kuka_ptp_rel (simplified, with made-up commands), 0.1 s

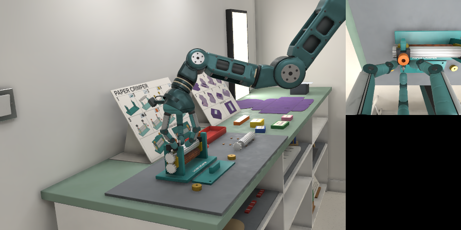R joints 0 30 78 21 -74 147, 600 40 987, 0 0 -100, -84 -55 0, 28, tips 0 -23 152, 21 12 153, -17 10 151. Torso joints 812. Base. Camera 560 1089 1277, 6 -98 -19, -100 -4 -7

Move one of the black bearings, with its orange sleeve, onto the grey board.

PTP_REL {A1 -0.07, A2 0.43, A3 1.32, A4 -0.18, A5 -1.62, A6 0.71}
GRIP(12.7)
